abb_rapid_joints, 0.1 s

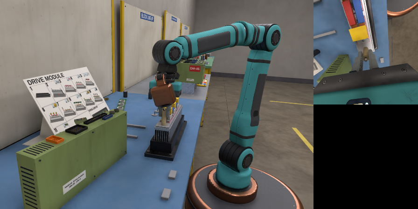R joints -43 -12 113 0 78 -42, 405 324 158, 0 0 -100, -100 9 0, 17. Camera 297 1130 433, 16 -95 -28, -98 -18 4
MoveAbsJ [-43.2,-11.5,113.4,0.1,78.1,-41.9], vmax, fine, tool0;
g_MoveTo 16.7;

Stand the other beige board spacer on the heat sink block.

MoveAbsJ [-43.2,-11.5,113.5,0.1,78.0,-41.9], vmax, fine, tool0;
g_MoveTo 31.7;
